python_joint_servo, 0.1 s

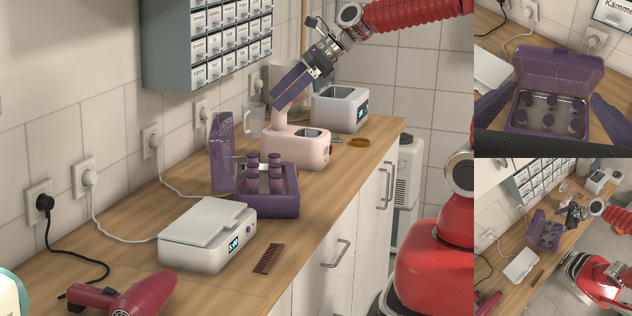R joints 11 -15 122 -140 -42 -58, 520 23 1140, 63 32 -71, 42 -91 -3, 128. Camera -85 1697 1592, 37 -87 -33, -92 -40 1
arm.servo_j([0.190, -0.256, 2.128, -2.441, -0.727, -1.015])
arm.gripper.move(0.128)

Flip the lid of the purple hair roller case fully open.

finish()
